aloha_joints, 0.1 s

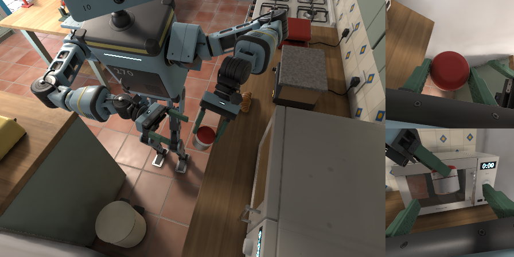R joints 105 -5 -91 92 3 -18 -105, 394 322 283, 19 98 -4, 97 -18 17, 105. L joints 67 116 -36 130 -72 43 34, 397 423 300, 73 -22 -65, 1 -94 34, 61. Torso joints 477. Camera 733 506 831, -53 -20 -82, -29 96 -4
[1.164, 2.028, -0.625, 2.262, -1.258, 0.742, 0.587, 0.55, 1.826, -0.094, -1.585, 1.604, 0.051, -0.322, -1.826, 0.95, 0.477]

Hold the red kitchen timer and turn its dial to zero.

[1.282, 1.976, -0.698, 2.256, -1.104, 0.731, 0.356, 0.50, 1.826, -0.183, -1.589, 1.467, 0.042, -0.268, -1.823, 0.95, 0.477]
